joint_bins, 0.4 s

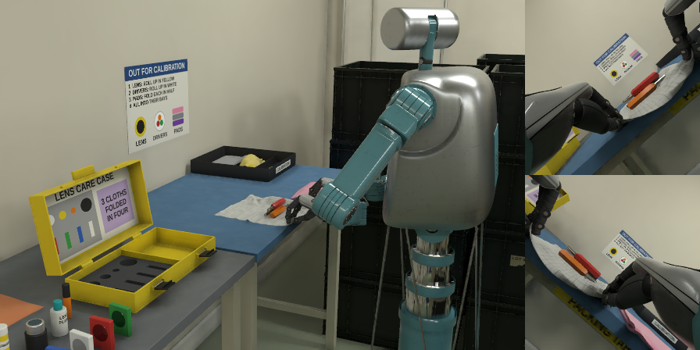R joints 6 29 -59 112 -70 -54 89, 418 -88 841, 71 8 -70, 69 9 72, 0, tips 15 39 125, 21 50 126, 3 47 125. L joints 39 38 -99 113 -57 -81 106, 418 100 841, 71 -9 -70, -69 9 -72, 0, tips 14 -41 125, 22 -49 125, 3 -47 125. Torso joints 325. Base. Camera -197 1781 1462, 38 -89 -26, -92 -39 1

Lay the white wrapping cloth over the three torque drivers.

136 126 136 150 183 115 80 1 128 128 128 128 128 128 128 128 128 138 133 141 149 169 130 104 0 128 128 128 128 128 128 128 128 128 128 128 128 128
